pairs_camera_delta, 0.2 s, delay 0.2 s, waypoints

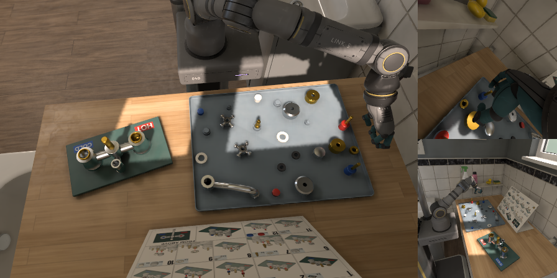R 424 -13 695, 11 34 93, 18 92 -36, 25, tips 13 14 91, 13 67 92, 5 36 62. Base. Camera 1600, -3 -41 -91

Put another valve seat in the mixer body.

position x=+2 y=+34 z=+74 rotation rx=-0.7 ry=+15.9 rz=-3.5 grip=-5 thumb thumb_x=+0 thumb_y=+4 thumb_z=+0 index index_x=+0 index_y=-6 index_z=-1 middle middle_x=+0 middle_y=+0 middle_z=-2 | base forward=+1 left=+0 turn_left=+0.0
